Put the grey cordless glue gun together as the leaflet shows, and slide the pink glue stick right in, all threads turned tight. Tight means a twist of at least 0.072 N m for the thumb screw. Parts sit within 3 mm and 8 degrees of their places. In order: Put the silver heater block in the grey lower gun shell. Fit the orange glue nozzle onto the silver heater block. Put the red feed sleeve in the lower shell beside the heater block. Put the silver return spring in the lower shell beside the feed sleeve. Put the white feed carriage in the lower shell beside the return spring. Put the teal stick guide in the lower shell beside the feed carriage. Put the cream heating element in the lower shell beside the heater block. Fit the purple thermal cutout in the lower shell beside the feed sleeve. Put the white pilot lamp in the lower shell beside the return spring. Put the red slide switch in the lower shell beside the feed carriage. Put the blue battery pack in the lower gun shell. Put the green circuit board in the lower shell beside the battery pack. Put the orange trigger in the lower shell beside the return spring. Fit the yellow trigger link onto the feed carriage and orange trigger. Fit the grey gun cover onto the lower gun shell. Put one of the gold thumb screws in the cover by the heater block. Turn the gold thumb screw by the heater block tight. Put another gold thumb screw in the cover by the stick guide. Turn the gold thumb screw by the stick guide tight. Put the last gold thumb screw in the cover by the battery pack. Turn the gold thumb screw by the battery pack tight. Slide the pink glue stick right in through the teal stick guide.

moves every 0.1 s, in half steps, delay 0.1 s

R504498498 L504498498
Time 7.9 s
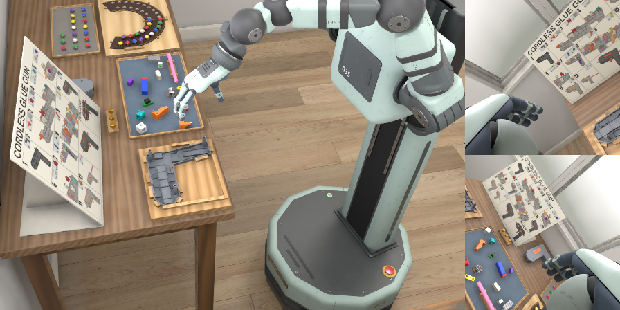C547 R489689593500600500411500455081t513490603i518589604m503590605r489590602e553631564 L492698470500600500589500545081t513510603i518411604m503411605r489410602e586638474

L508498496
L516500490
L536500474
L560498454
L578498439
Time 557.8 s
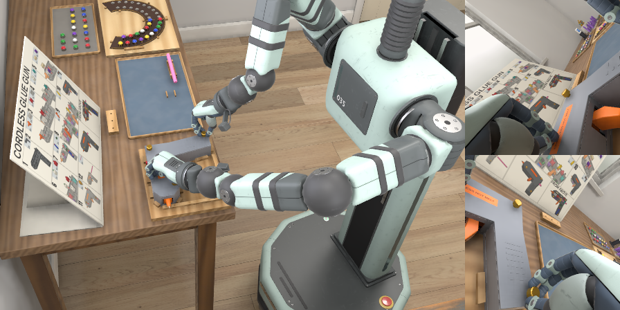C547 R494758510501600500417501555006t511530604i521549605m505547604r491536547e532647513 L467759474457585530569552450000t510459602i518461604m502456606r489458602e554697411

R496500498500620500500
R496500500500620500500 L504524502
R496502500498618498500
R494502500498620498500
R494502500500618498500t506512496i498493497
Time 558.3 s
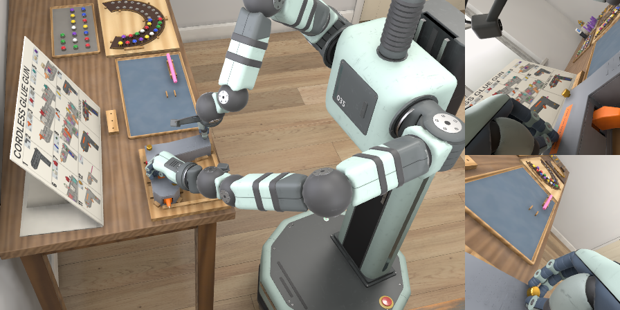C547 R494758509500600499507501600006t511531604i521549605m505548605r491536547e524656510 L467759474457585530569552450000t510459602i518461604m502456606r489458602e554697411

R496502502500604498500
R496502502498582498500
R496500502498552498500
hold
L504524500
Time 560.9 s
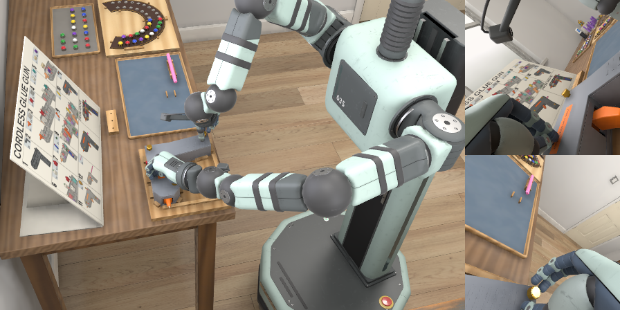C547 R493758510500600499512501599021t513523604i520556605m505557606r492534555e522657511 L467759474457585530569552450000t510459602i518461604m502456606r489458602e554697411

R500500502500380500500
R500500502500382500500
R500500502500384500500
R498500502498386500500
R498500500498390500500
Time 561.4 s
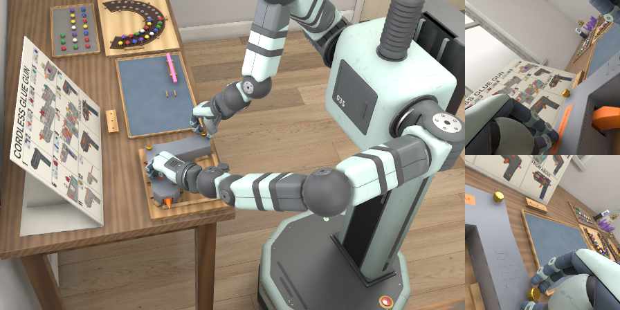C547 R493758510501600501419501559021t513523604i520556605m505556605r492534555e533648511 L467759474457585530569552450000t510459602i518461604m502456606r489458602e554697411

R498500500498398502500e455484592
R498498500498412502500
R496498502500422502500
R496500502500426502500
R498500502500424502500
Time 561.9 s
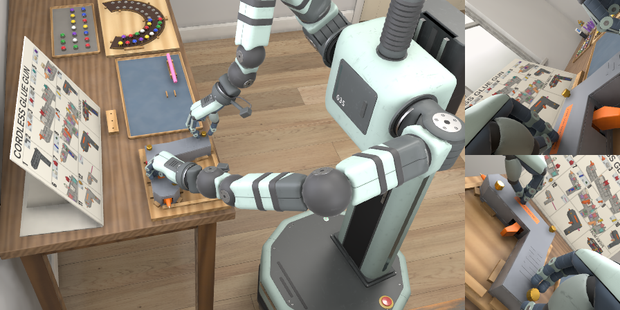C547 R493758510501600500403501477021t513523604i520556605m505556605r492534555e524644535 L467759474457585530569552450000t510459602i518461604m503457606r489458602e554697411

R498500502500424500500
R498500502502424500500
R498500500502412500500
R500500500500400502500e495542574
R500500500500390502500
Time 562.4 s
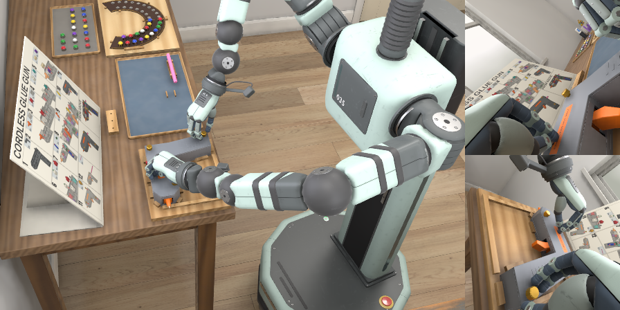C547 R493758510501600501441502419021t513523604i520556605m505556605r492534555e518653569 L467759474457585530569552450000t510459602i518461604m503457606r489458602e554697411

R500502500500384502500
R500500498500382500500
R500500498500380500500
R502500498502380500500
R502500498502382500500 L504522500
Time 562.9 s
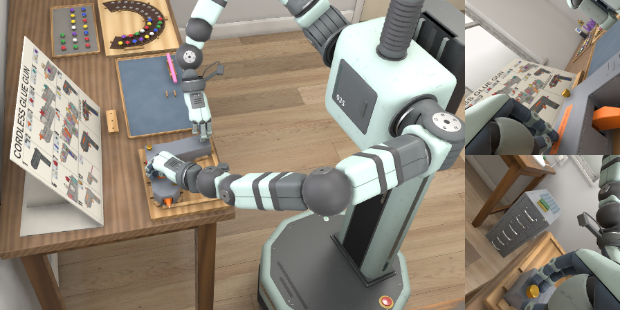C547 R493758510499600500539500408021t513523604i520556605m505556605r492534555e513658566 L467759474457585530569552450000t510459602i518461604m503457606r489458602e554697411

R502500498500382500500
R502500498500382498500
R504500500502400500500
R502500500502426500500
R502500500500458500500
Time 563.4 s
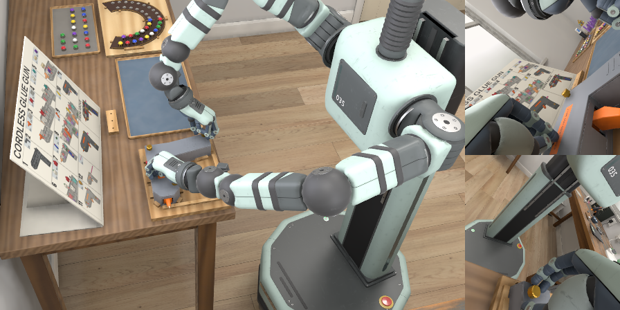C547 R493758510499600500599501485021t513523604i520556605m505556605r492534555e510659537 L467759474458585530569552450000t510459602i518461604m503457606r489458602e554697411

hold
R500500502500498500500
R500500502500500500500
hold
Rt500501500i500499500m500499500
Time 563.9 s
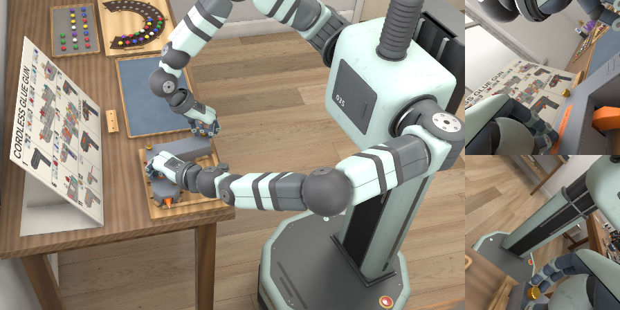C547 R493758510499600499600501504021t513523604i520556605m505556605r492534555e511659530 L467759474458585530569552450000t510459602i518461604m503457606r489458602e554697411

Rt500504500i500495500m500495500
R500502500t500505500m500495500
Ri500495500m500495500
Rt500504500i500495500m500494500
Rt500504500i500499500m500495500
Rt500504500m500499499
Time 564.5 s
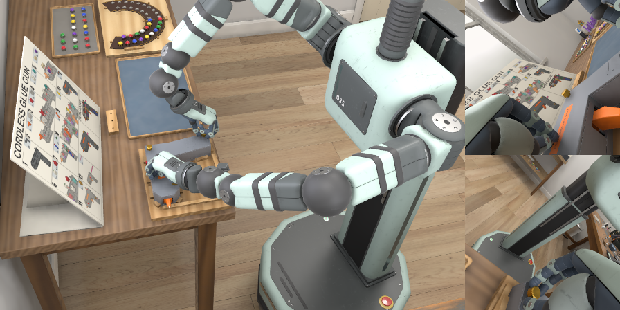C547 R493758510499600499600501504010t513528604i520551606m505550606r492534555e511659530 L467759474458585530569552450000t510459602i518461604m503457606r489458602e554697411

R498500500500512500500t500507498i499495498m500496498
R498500500500528500500t501515494i498490496m499491495r500500498
R500500502500548500500t502517493i498488496m499489495
R500500502500564500500i498488496r500500497e485502582
R500500502500572500500t502517493i498488496
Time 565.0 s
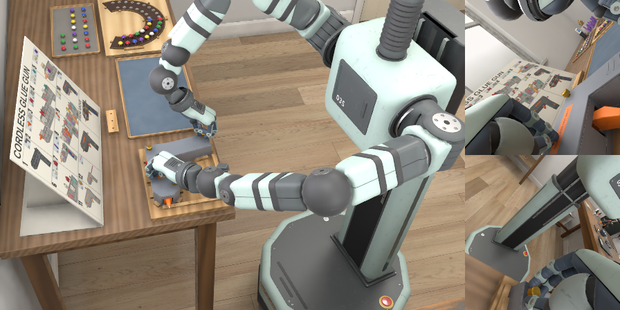C547 R493758510499600500599501485005t513531604i520550605m505548605r492534554e510659536 L467759474458585530569552450000t510459602i518461604m503457606r489458602e554697411

R500500502500574500500r500500498
R500500502500574500500t503518492r500500498
R500500500500574500500t503521491i497487495m500490496r500500498
R500500500500574500500t503516494i498489496m500493497r500500498
R502500500500574500500r500500498
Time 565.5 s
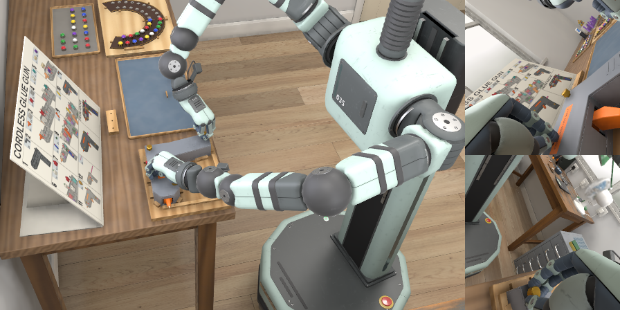C547 R493758510499600501569501427005t512531604i520549606m505547605r492534550e510659558 L467759474458585530569552450000t510459602i518461604m503457606r489458602e554697411

R502500500500574500500t503517493r500501498
R502500500500574500500
R502500500500574500500e520502546
R500500498500574500500
R500500498500574500500t505518493i497490496m500491496r499501499
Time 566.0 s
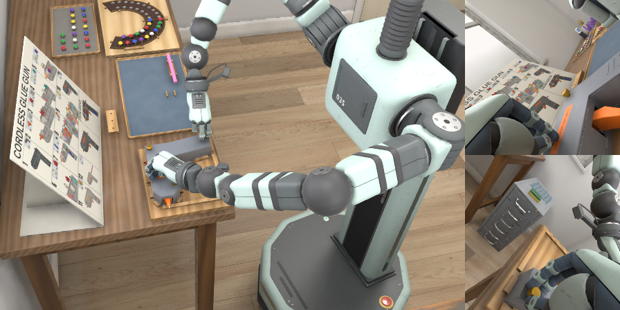C547 R494759510500600501509501400005t511530604i521548605m505547605r492535548e515658572 L467759474458585530569552450000t510459602i518461604m503457606r489458602e554697411

R500500498500574500500t506520492i497490496
R500500498500574500500t506520491m500490495
R500500498500574500500t506522490i497489495
R500500498500574500500t507524489i496487495m499488494
R500500498500574500500i496487494
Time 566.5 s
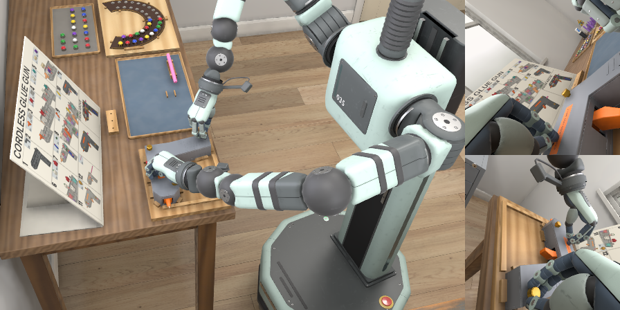C547 R494759510501600501445501417004t510531604i521547605m506547605r491536547e518654572 L467759474458586530569552450000t510459602i518461604m503457606r489458602e554697411

R500500498500564500500t509519492i497490496m499490495
R498500498500548500500m499491495
R498500500500528500500t510522491m499490495
Rt511525489i498489495m499489494
Rt512526488i498488495m499488494
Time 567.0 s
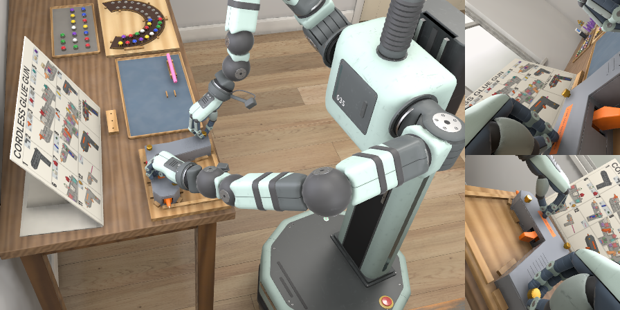C547 R494759510501600501412501452004t509530604i519547605m505547605r491536547e519647552 L467759474458585530569552450000t510459602i518461604m503457606r489458602e554697411

R498500500500502500500
hold
hold
Rt511522490i497489495m500491495
Rt505509497i498495498m500497498
Rt499500500i499500500m500501500
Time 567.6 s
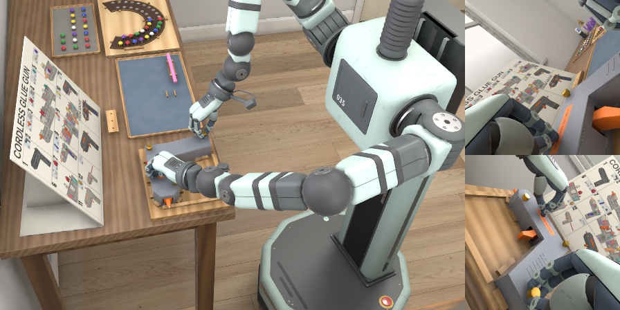C547 R494759510501600501412501453003t509531604i521547605m504546605r491536547e519647551 L467759474457585530569552450000t510459602i518461604m503457606r489458602e554697411

Rt500499500i500501500m500501500
Ri500501500m500501500
Rt501500500i500501500m500501500
Rt501499500i500502500m500503500
Rt502495500i500507500m500507500r500499502
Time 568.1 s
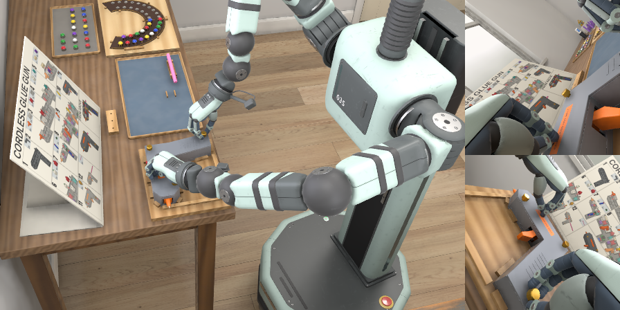C547 R494759510501600501412501453008t508527604i521549605m505548605r491536547e519647551 L467759474458585530569552450000t510459602i518461604m503457606r489458602e554697411

Rt504493500i500508500m500507500r500499504
Rt504494500i499506500r501498505
Rt503498500m501503500r501499505
Rt501501500r500499504
R500500500500498500500r500500503
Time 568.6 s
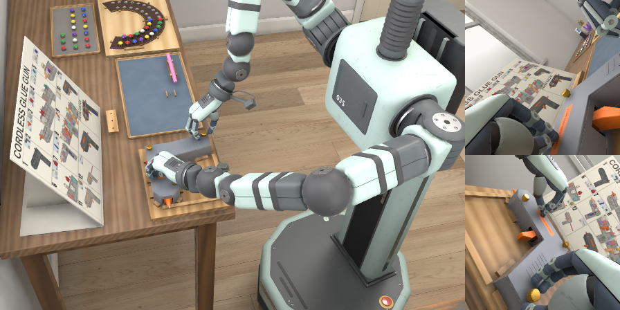C547 R494759510501600501412501453022t512521604i520556605m505556605r492534553e519647551 L467759474458585530569552450000t510459602i518461604m503457606r489458602e554697411

R500500502500484500500
R500498502500466500500
R498498502500444500500
R498500502500426500500
R498500502500414500500
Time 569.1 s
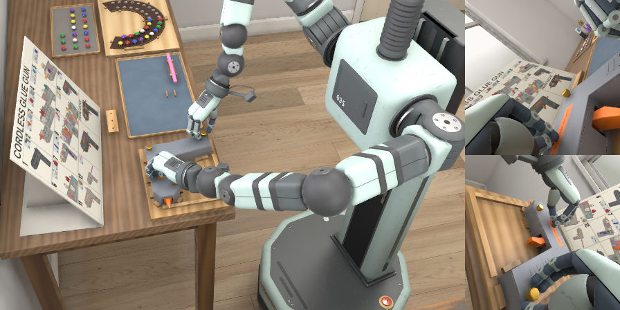C547 R494758510501600501429501430021t512522604i520556605m506556605r492534555e518650563 L467759474457585530569552450000t510459602i518461604m503457606r489458602e554697411

R498500500498412500500
R500500498498424500500
R500500498500442500500
R500500500502468500500
R502500500500488500500
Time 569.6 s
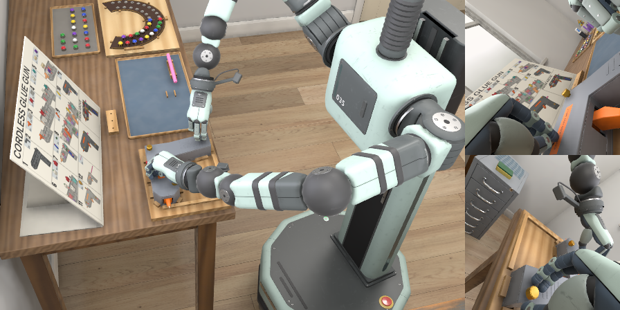C547 R493758510501600500485500401021t512522604i520556605m506556605r492534555e517657575 L467759474458586530569552450000t510459602i518461604m503457606r489458602e554697411

hold
R502500500500500500500
Ri500499500
Rt500504500i500496500m500496500
R502500500502500500500i500495500
Rt500504500i500495500m500496500
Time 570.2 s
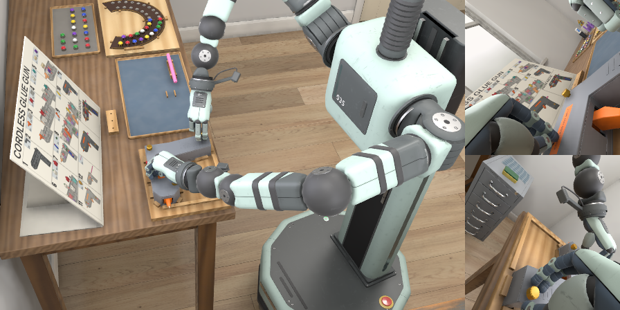C547 R494758510500600500488500401018t512524604i520554605m506555605r492534555e517657574 L467759474458585530569552450000t510459602i518461604m503457606r489458602e554697411

Rt500503500i500495500m500496500
Rt500503500i500495500m500496500
R500500500500502500500t500503500i500500499m500496500
R500500500500512500500t500503500i500500499m500495500
R502502500500524500500t501506498i499494498m500497498e502502508
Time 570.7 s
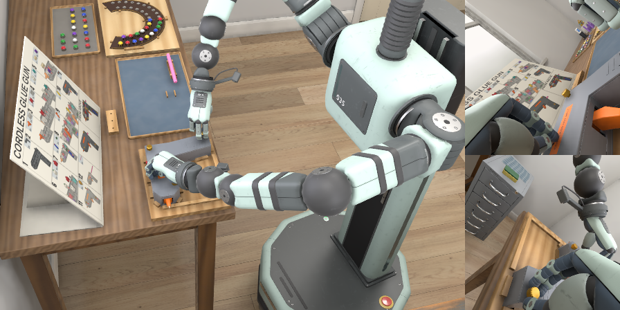C547 R494758510500600501487501401009t513528604i520551605m506549605r492534555e517657574 L467759474458585530569552450000t510459602i518461604m503457606r489458602e554697411

R502500500500542500500t502514495i498489498m499494497r500500498
R502500500500556500500t502517493i498488497m499493496
R502500498500564500500i498490496r500500497
R500500498500566500500m500492496
R500500498500566500500t505515494r500500498
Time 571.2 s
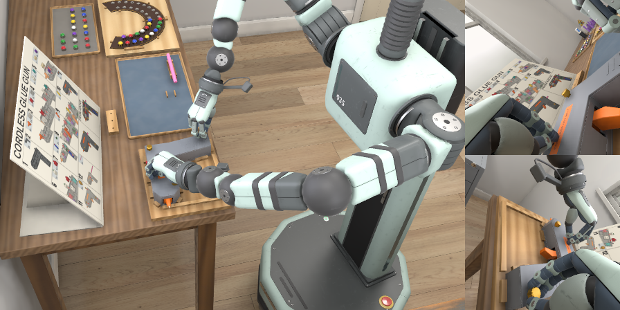C547 R494759510501600501445501417005t510531603i521548605m505549605r492534552e518655573 L467759474458586530569552450000t510459602i518461604m503457606r489458602e554697411

R500498498500566500500t507515494r500500498
R500498498500556500500
R498500500500542502500t509518493i498492497m499490495r500500498
R498500500500526500500t510520491i497491496m499488494r500500498
Rt512523490i497491496m498487493r500501498
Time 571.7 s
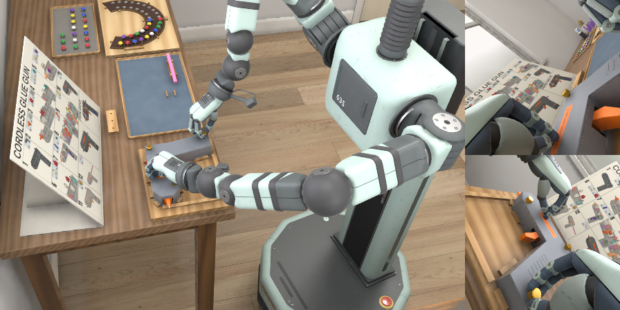C547 R494759510501600501413501451004t507531603i520546604m506549605r492534550e519648553 L467759474458585530569552450000t510459602i518461604m503457606r489458602e554697411

hold
Ri498490496r500501499
Rt511520492i498491497m501492496
Rt505508498i499496499m501498499
Rt499499500i499500500m500502501
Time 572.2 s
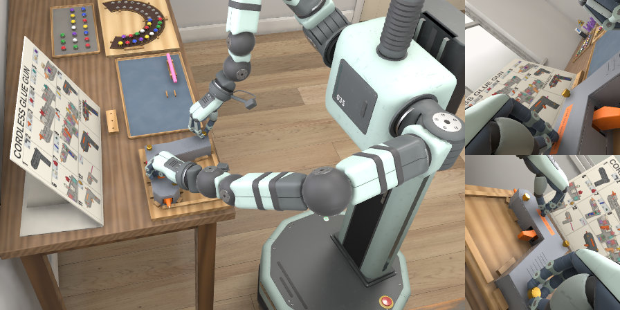C547 R494759510501600501412502453002t508532603i521547605m504546603r492535548e519647550 L467759474457585530569552450000t510459602i518461604m503457606r489458602e554697411

Rt499499500i499500499m500502500r500499501
Rt500499499i499500499m500502500
Ri499501499m500502500
Rt501498500i500502500m500503501
Rt502494501i500507500m500507501r500500501
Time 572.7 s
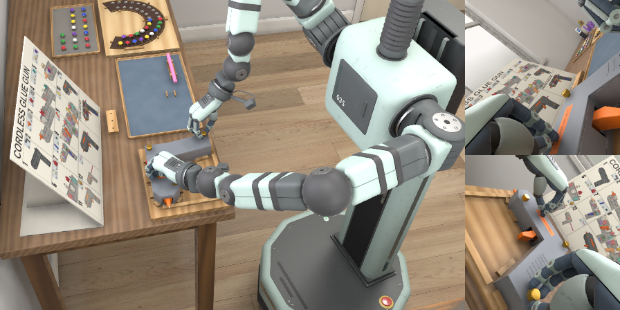C547 R494759510501600501412501453008t506528603i520549604m504549604r492534549e519647550 L467759474458585530569552450000t510459602i518461604m503457606r489458602e554697411

Rt505490501i500511500m501509501r500500504
Rt505492501i500508501r500499505
Rt504496501r500500505
Rm501502500
R500498500
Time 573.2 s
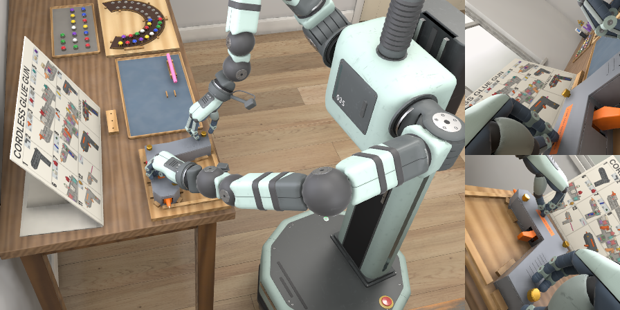C547 R494758510501600501412502453027t512519604i520559606m505558605r492534554e519647550 L467759474458585530569552450000t510459602i518461604m503457606r489458602e554697411

R500494500r500500501
R500490500
R500474500
R500458502
R504456506
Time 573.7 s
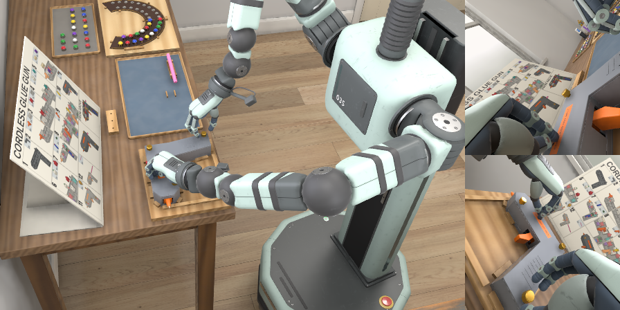C547 R494755510501600501412502453027t512519605i520559606m505559605r492534555e521645551 L467759474458585530569552450000t510459602i518461604m503457606r489458602e554697411

R504462510
R504478510
R504490506
R502498504
hold
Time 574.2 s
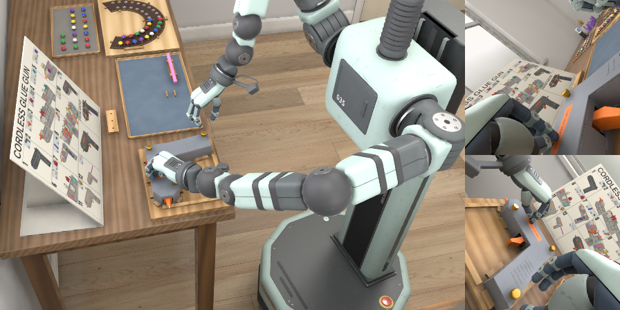C547 R495748512501600501412502453027t512519605i520559606m505559605r492534555e529640557 L467759474458585530569552450000t510459602i518461604m503457606r489458602e554697411

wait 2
Ri500501500
Rt500495501i499507501m500494497
Rt500485501i497518501m499485485
Rt500476499i495525499m499479470
Rt501476498i494522497m500485464
hold
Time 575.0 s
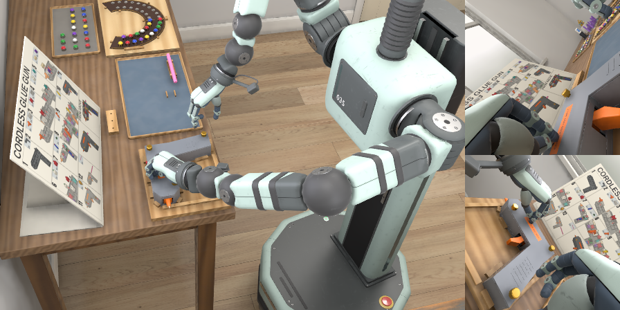C547 R495748512501600501412502453041t512506606i517576607m504543589r492534555e529640557 L467759474458585530569552450000t510459602i518461604m503457606r489458602e554697411

Rm501498490
Rm501500496 Lt502500500i500503499
hold
hold
R498500508t500501500i500495501
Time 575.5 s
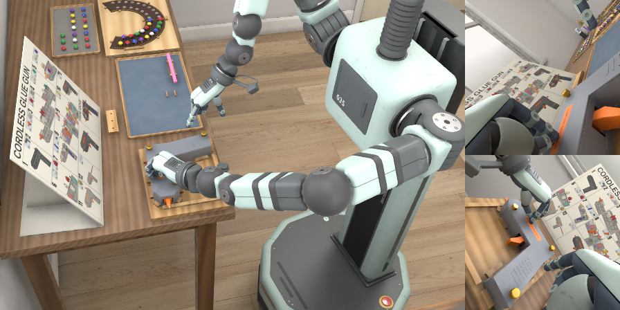C547 R495748512501600501412502453060t513490603i513589604m506537563r492534555e529640557 L467759474458585530569552450000t510460602i519461604m503457606r489458602e554697411

R492500524500502500500t499504501i499491501
R482500554500506500500t499507501i499489501
R473500580500508502500t500509501i500489501 Lt503499500
R469498590500508502500t500511500i500490500
R471502590500506500500t500511500i500489500e529516574 Li498503499
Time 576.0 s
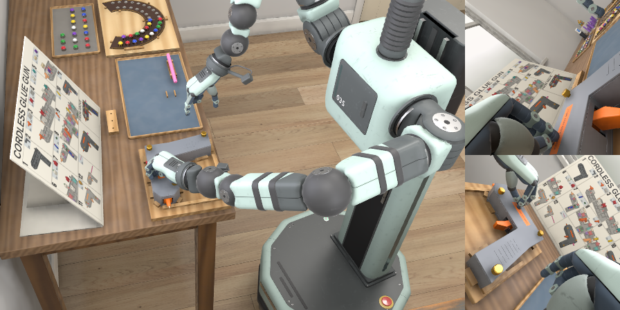C547 R491748524501600501410501457045t513499605i513575606m506537563r492534555e530642569 L467759474458585530569552450000t511460602i519461604m503457606r489458602e554697411

R471502592500506498500t500511500i500490500e532484508
R467500598502508500500t500511500i500490500e526470470
R463496604502508500500t500510500i500489500e516478472
R465500606500508500500t500509500i500494500e502494486
R467502608500508500500t500509500i500495500e488500486
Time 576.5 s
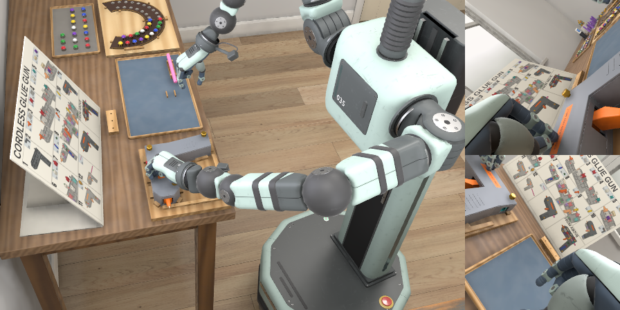C547 R482748549501600500407501463020t513515605i513559606m506537563r492534555e537640574 L467759474458585530569552450000t510460602i517461605m503457606r489458602e554697411

R467502606500510500500t500502499i500494499e474506482
R465500604500510500500t501511497i502486496m500500498r500500498e466514484
R465500604500508500500t500502500i500501500m499500500r500500501e458522488
R465502604500508500500t500502500i501500500r500500501e452532494
R465506602500508500500t501508498i501494498m500500499r500500499e458538514
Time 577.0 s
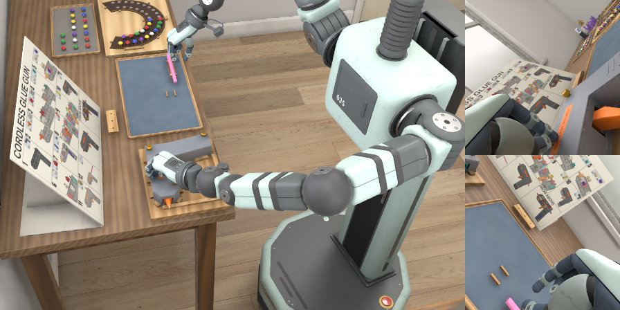C547 R474748577501600500405501470007t513524604i513551604m505537562r492534555e531642570 L467759474458585530569552450000t510460602i517461605m503457606r489458602e554697411

R469520594500508500500t500500501i499504501m501500500r499500500e468544540
R475538580500506500500m500500501r500500501
R484542556500504500500m500500501r500500501
R490534528500504502500
R496518506
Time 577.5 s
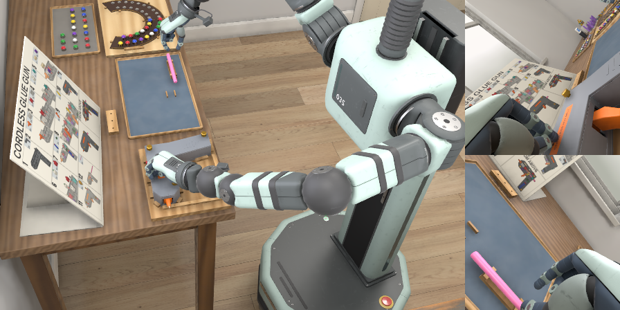C547 R467756597502600499403502475010t513524605i513555605m505537563r492534556e523653579 L467759474458586530569552450000t510460602i517461604m503457606r489458602e554697411

hold
hold
hold
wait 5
R498504494 L504514500
R496510490500498498500 L504500500
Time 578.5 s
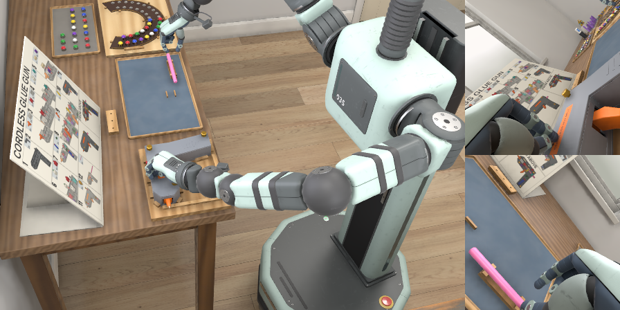C547 R467757597501600500403501476010t513523605i513556606m505537563r492534556e522655580 L467759474458586530569552450000t510460602i517461604m503457606r489458602e554697411

R494524488 L504474500
R494536490502496500500 L500448502502500496500
R500544494 L492440506506494488500i500501499m501503498
R504542500 L486456508512488474500t503497499i500502499
R504530502 L470476514518480456500t504496499
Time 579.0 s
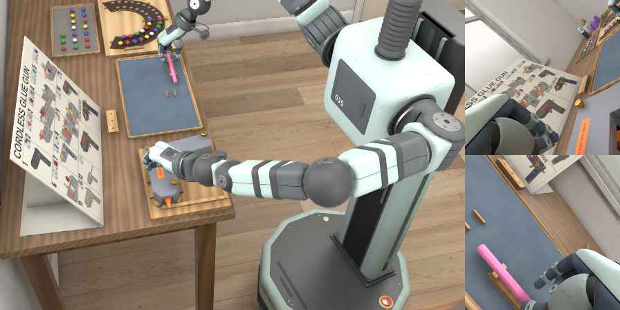C547 R465766595502600500404502474010t513523605i513556606m505537563r492534556e519660581 L465751475464588531574547452000t510461602i517462604m503458606r489458602e555690411

R502518498t500504500i500498500 L458492516520474444500t504495499i500502499m501504498r500501500
Rt500507500i501494500 L456498520520472438500t503496499
L460500518516472440500t503497499i499501500m500503498
Rt500501500i501494500 L474500514512480458500t503502501i500498501m500502499r500499500
Rt500504499i500497499 L486500508506488476500t502503501r500499500
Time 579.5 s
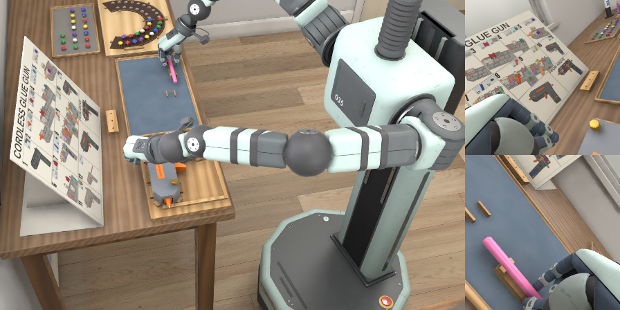C547 R465769595502600501404502474003t513528605i513551606m505537563r492534556e517663583 L456749480501591542597510477000t510461603i517462604m503457606r489459602e547690429

Rt500509498i500493498m500500499r500500499 L496500500502494490500t502502500m500502499
Rt500513496i501490496m500500497r500500497 L500498498i501499500m500502499
Rt501513496i502489496
Ri502488496m500500497 Lt501501500
R502500500m500500497r500500498 Li501498501
